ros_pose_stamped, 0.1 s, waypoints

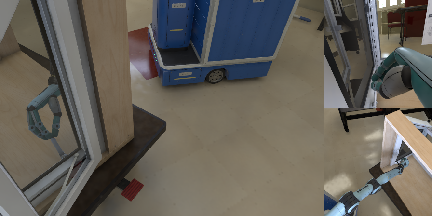R 843 858 395, -15 69 -70, 87 43 24, 1, tips 19 47 147, 25 63 148, 5 70 149, -15 62 145, -33 65 130. Camera 613 1445 1065, -16 -69 -71, -98 19 4
pose: {position: {x: 0.8433, y: 0.8585, z: 0.3952}, orientation: {x: -0.449, y: -0.807, z: -0.288, w: 0.254}}
gripper: {position: 0.0014}
thumb: {thumb_x: 0.0190, thumb_y: 0.0473, thumb_z: 0.1469}
index: {index_x: 0.0250, index_y: 0.0633, index_z: 0.1483}
middle: {middle_x: 0.0048, middle_y: 0.0697, middle_z: 0.1492}
ring: {ring_x: -0.0148, ring_y: 0.0617, ring_z: 0.1450}
little: {little_x: -0.0328, little_y: 0.0647, little_z: 0.1300}

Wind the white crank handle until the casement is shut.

pose: {position: {x: 0.8673, y: 0.8615, z: 0.3894}, orientation: {x: -0.450, y: -0.805, z: -0.291, w: 0.253}}
gripper: {position: 0.0000}
thumb: {thumb_x: 0.0205, thumb_y: 0.0646, thumb_z: 0.1402}
index: {index_x: 0.0242, index_y: 0.0559, index_z: 0.1454}
middle: {middle_x: 0.0054, middle_y: 0.0627, middle_z: 0.1462}
ring: {ring_x: -0.0148, ring_y: 0.0619, ring_z: 0.1449}
little: {little_x: -0.0328, little_y: 0.0648, little_z: 0.1300}
